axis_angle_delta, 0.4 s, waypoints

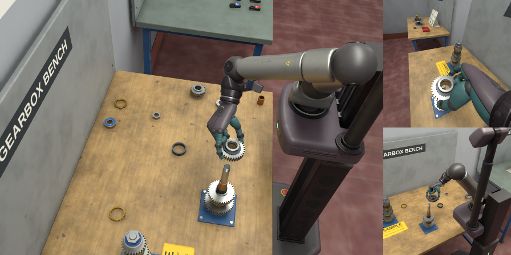R 310 246 322, -41 34 -85, 65 76 -1, 49, tips 14 4 124, 14 89 125, 6 45 63, -10 43 55, -22 42 51. Base. Camera 389 967 1236, 4 -65 -76, -99 -14 6

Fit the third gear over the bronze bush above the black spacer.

position: 0.6 2.7 -2.2; rotation: 0.09 -0.03 -1.00 4.5; gripper: 3.4; thumb: 0.3 3.6 -0.5; index: 0.4 -3.4 -0.5; middle: 0.0 0.0 0.0; ring: 0.0 0.0 0.0; little: 0.1 -0.1 0.0
base: 0.0 0.0 0.0
